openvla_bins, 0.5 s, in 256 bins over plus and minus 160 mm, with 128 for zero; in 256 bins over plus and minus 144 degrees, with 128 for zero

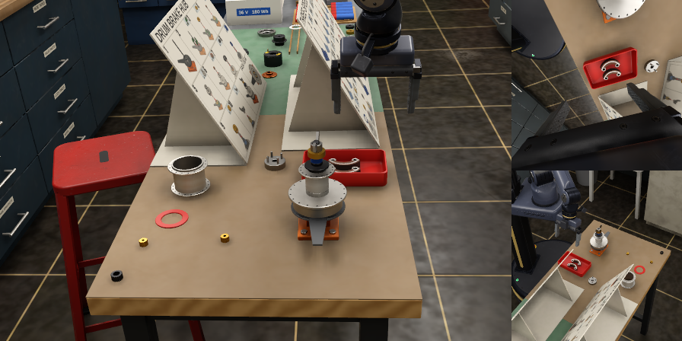R 197 -110 1051, 9 71 70, -99 -1 14, 110. Camera 573, -7 -87 -48

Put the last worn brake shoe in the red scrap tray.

done
